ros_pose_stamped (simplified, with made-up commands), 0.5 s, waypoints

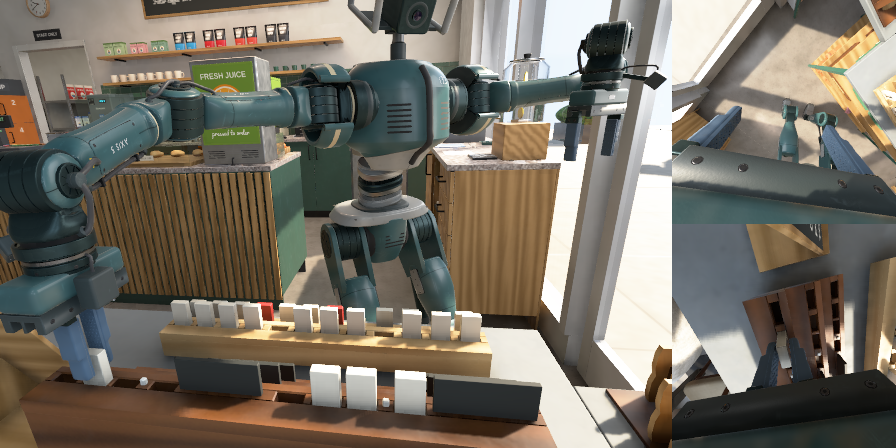R 402 -667 152, 0 0 -100, -83 56 0, 17. L 373 238 307, 0 0 -100, 0 -100 0, 110. Base. Camera 839 -545 414, -87 38 -30, 42 91 -5
right_pose: {position: {x: 0.4016, y: -0.6674, z: 0.1521}, orientation: {x: -0.469, y: 0.883, z: 0.000, w: 0.002}}
right_gripper: {position: 0.0169}
left_pose: {position: {x: 0.3734, y: 0.2384, z: 0.3066}, orientation: {x: 1.000, y: 0.000, z: 0.000, w: 0.000}}
left_gripper: {position: 0.1100}
base: {forward: 0.0000, left: 0.0000, turn_left: 0.000}

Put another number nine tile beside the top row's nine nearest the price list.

right_pose: {position: {x: 0.3991, y: -0.6624, z: 0.1764}, orientation: {x: -0.469, y: 0.883, z: 0.001, w: 0.002}}
right_gripper: {position: 0.0257}
left_pose: {position: {x: 0.3735, y: 0.2383, z: 0.3066}, orientation: {x: 1.000, y: 0.000, z: 0.000, w: 0.000}}
base: {forward: -0.0002, left: 0.0000, turn_left: 0.000}
